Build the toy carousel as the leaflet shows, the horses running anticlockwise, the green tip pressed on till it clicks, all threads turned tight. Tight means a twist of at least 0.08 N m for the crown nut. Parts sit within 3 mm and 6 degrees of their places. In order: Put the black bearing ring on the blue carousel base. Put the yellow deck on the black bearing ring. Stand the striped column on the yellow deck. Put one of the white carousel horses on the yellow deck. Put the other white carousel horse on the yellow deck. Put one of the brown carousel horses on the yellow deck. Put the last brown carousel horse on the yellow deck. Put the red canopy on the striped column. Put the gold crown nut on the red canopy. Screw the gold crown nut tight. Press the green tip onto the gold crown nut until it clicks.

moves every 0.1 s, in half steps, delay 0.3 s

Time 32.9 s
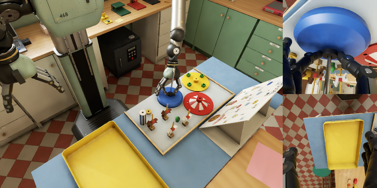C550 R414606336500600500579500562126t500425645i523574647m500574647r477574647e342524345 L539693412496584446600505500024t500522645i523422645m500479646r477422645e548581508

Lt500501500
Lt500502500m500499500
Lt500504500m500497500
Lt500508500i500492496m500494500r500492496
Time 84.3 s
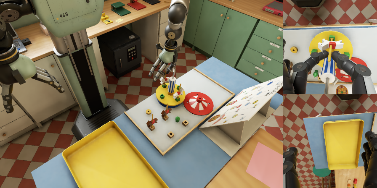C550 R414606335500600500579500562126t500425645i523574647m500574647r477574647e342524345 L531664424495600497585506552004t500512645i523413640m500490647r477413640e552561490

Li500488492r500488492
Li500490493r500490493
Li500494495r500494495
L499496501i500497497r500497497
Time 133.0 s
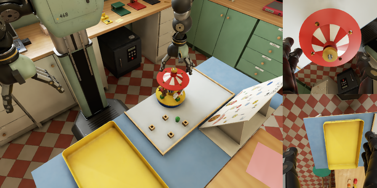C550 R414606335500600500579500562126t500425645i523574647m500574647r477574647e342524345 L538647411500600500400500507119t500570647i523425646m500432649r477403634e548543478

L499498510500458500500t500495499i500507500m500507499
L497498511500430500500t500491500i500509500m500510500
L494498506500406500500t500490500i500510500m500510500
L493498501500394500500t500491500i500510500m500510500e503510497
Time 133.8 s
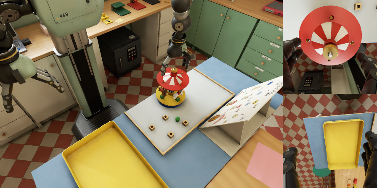C550 R414606335500600500579500562126t500425645i523574647m500574647r477574647e342524345 L538647412500600500426500433102t500562645i523441647m500442647r477401632e549547479

L497500497500390500500t500493500i500511500m500511500
L499498496500390500500t500492500i500511500m500512500
L500498497500390500500t500491500i500511500m500512500
L501498499500392500500t500490500i500512500m500512500e497494489
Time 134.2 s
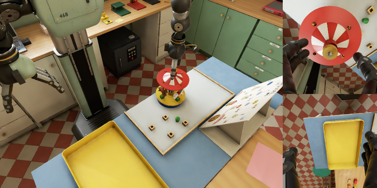C550 R414606335500600500579500562126t500425645i523574647m500574647r477574647e342524345 L537647411500600500501500400082t500555646i523454647m500455647r477401632e549549479

L503498497500392500500t500490500i500511500m500505500e497486491
L503498497500390500500t500490499i500505499m500505499
L503500500501390501500t500491499i500504499m500504499e501510496
L504498501500390500500t500490499i500502500m500503500e500502497
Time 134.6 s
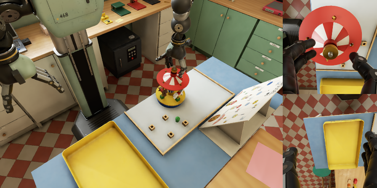C550 R415606335500600500579500562126t500425645i523574647m500574647r477574647e342524345 L537647410500600500574500433059t500546646i523468647m500469647r477401632e549549478

L504498501500392500500t500490500e497490494
L503498503500390500500t500494499i500506499m500505499r500498498
L503498503500390500500t500499500i500501500m500501500r500497497
L503500506500390500500t500498500i500499500e500502500
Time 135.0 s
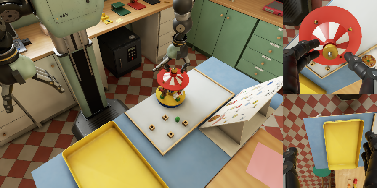C550 R414606335500600500579500562126t500425645i523574647m500574647r477574647e342524345 L538647410500600500600500509044t500535645i523473647m500472646r477401632e549550478

L503498506500390500500t500495500i500502500m500503500e497488497
L503498506500390500500t500486497i500509498m500509498r500499499
L501500507500390500500t500499500i500499500m500499500r500496496e501508501
L500500508500390500500m500496501r500496496
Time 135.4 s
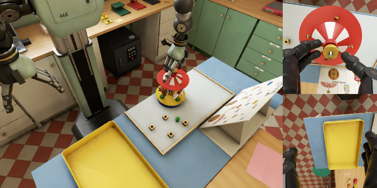C550 R414606335500600500579500562126t500425645i523574647m500574647r477574647e342524345 L539647410500600500560500580038t500531645i523474646m500474646r477401633e550550479

L499496507500390500500i500494501r500496496e499496499
L497498506500400500500e499492499
L496498504500416500500
L497500506500442500500
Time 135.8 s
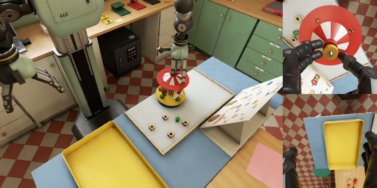C550 R414606335500600500579500562126t500425645i523574647m500574647r477574647e342524345 L540647411500600500481500598034t500527644i523475646m500475646r477402633e550550480

L497498503500474500500
L499498501r500496496
hold
hold
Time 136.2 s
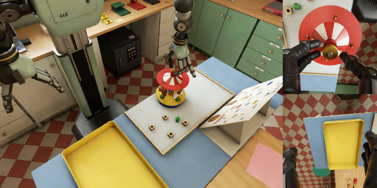C550 R414606335500600500579500562126t500425645i523574647m500574647r477574647e342524345 L540647412500600500433500574037t500528645i523474646m500474647r477403634e550551481

hold
Lt500499500i500501500m500502500r500494495
L499498504t500496500i500505500m500505500
Lm500505500
Lt500496500i500505500m500505500r500498498
L499500501t500496500i500505500m500505500
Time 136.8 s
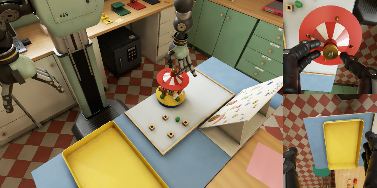C550 R414606335500600500579500562126t500425645i523574647m500574647r477574647e342524345 L539647412500600500433500574036t500528645i523474646m500474647r477401632e550551481

Lt500496500i500505500m500505500
Lt500496500i500505500m500501499
Lt500501500i500505500m500500499
Lt500501500i500505500
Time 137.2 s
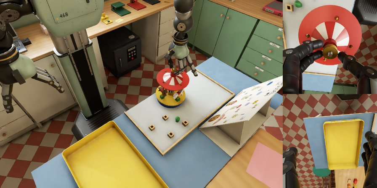C550 R414606335500600500579500562126t500425645i523574647m500574647r477574647e342524345 L540647412500600500433500574026t500524645i523480646m500480647r477398630e550551481

L499498501i500505500
Li500505500
Lt500499500i500501500
Lt500495498i500503498m500503499r500503502
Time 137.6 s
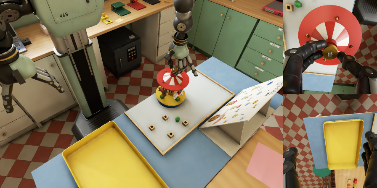C550 R414606335500600500579500562126t500425645i523574647m500574647r477574647e342524345 L540647412500600500433500574026t500524645i523486647m500479646r477398629e550551481

Lt500496499i500502498r500506505
L499498501500506500500t500496499r500506505
L499498501500528500500t500496499i500503499m500504499r500506505e497490491
L500498500500556500500t500495499r500506505
L500498497500582500500i500504499r500507505
L500498497500598500500m500505499r500507504
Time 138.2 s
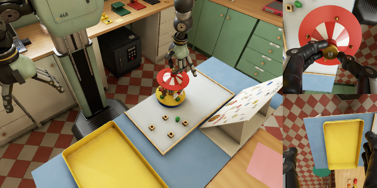C550 R414606335500600500579500562126t500425645i523574647m500574647r477574647e342524345 L539647412500600500436500577024t500522644i523487646m500480646r477403634e550550480

L497498497500606500500t500494499i500505499m500506499r500506504e497488491
L497498497499608501500t500493498i500505498r500506504
L497498497500608500500m500507498r500507504e496484490
L496498499499606499500t500492498i500506498m500508498r500504502
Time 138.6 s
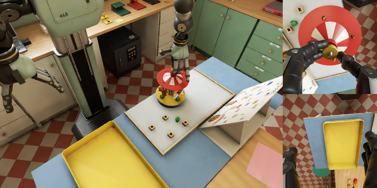C550 R414606335500600500579500562126t500425645i523574647m500574647r477574647e342524345 L540647411500600500495500600023t500522644i523488646m500480646r477412640e549548479

L496498499500608500500e494482489
L494498500500606500500i500505499r500502501
L494498500500608500500
L493498501500608500500
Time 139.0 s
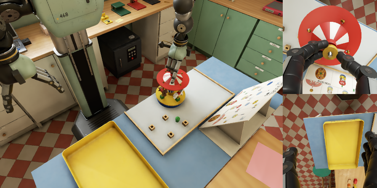C550 R414606335500600500579500562126t500425645i523574647m500574647r477574647e342524345 L539647410500600500569500573023t500521645i523489646m500480646r477418643e548545477

L494498503500606500500e501502499
L493498504500606500500
L494500506500608500500
L494498506500608500500e501504501
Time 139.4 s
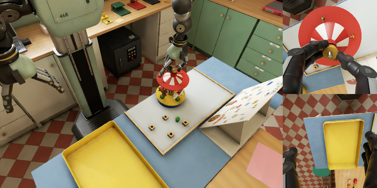C550 R414606335500600500579500562126t500425645i523574647m500574647r477574647e342524345 L538647410500600500600500500023t500521645i523489646m500481647r477419644e548544476

L496498507499606501500e501504501
L496500507499606501500
L497498508499606499500e500500500
L499498507499606499500e501508501
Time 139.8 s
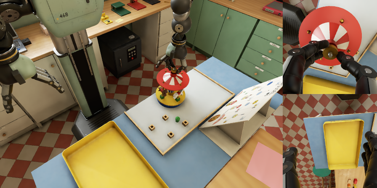C550 R414606335500600500579500562126t500425645i523574647m500574647r477574647e342524345 L537647410500600500568500427023t500522645i523489646m500481647r477419644e548544477

L499500507500608500500
L500498508500608500500
L501498507500608500500e501504501
L503500506500608500500
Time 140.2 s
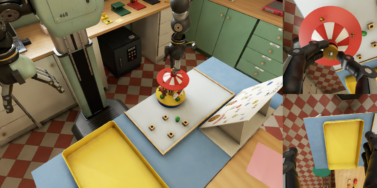C550 R414606335500600500579500562126t500425645i523574647m500574647r477574647e342524345 L537647411500600500495500400023t500522645i523489646m500481647r477419644e548544478

L503498506500606500500
L503498506500604500500
L504500504500592500500t500491497i500503499r500501500
L503498503500570500500t500493498i500502499m500505498
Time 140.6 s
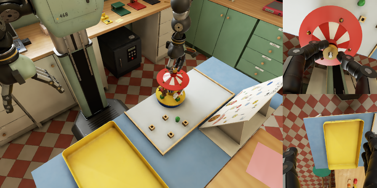C550 R414606335500600500579500562126t500425645i523574647m500574647r477574647e342524345 L538647412500600500424500435023t500522645i523489646m500481647r477419644e548544479

L500498503500540500500t500498499i500501499m500502499r500499500
Lt500501500i500499500m500499500r500499500
hold
Lt500501500m500499500
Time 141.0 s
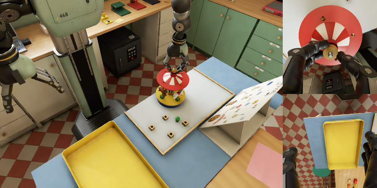C550 R414606335500600500579500562126t500425645i523574647m500574647r477574647e342524345 L538647413500600500400500490023t500522645i523489646m500481647r477420644e548542478

Lt500501500i500499500
Lt500503500i500497500m500497500
Lt500507500i500491500m500494500r500493496
Lt500505500i500486500m500495500r500488493
Lt500502500i500489500m500498500r500488492
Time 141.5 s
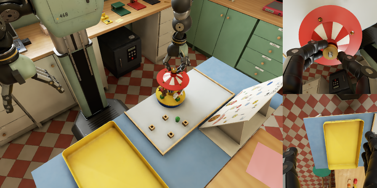C550 R414606335500600500579500562126t500425645i523574647m500574647r477574647e342524345 L538647413500600500400500493028t500524645i523486647m500478647r477419644e548542478

Lt500499500i500495500r500490493
hold
L499498501499496501500t500500499i500499500m500499500r500494496
L499498501500472500500r500495496
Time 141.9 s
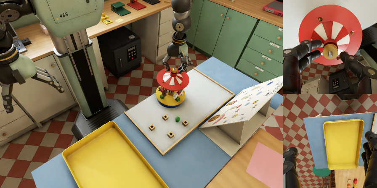C550 R414606335500600500579500562126t500425645i523574647m500574647r477574647e342524345 L538647413500600500400500492036t500528645i523474647m500474647r477408638e548542478

L497500503500444500500
L494500500499418499500r500494494e501506499
L494498500499402499500
L496496499500396500500
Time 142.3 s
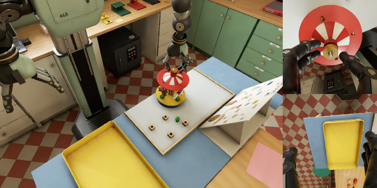C550 R414606335500600500579500562126t500425645i523574647m500574647r477574647e342524345 L538647413500600500404500471036t500528645i523474647m500474647r477403634e548544479

L496498499501394501500t500500501
L494500497500394500500r500499500e501510490
L496500496500394500500
L497498497500392500500
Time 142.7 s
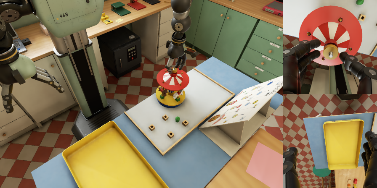C550 R414606335500600500579500562126t500425645i523574647m500574647r477574647e342524345 L537647412500600500451500413037t500528645i523474647m500473647r477398629e549546479

L500498497500392500500
L500498497500394500500e500508492
L500498497500394500500
L500498497500394500500
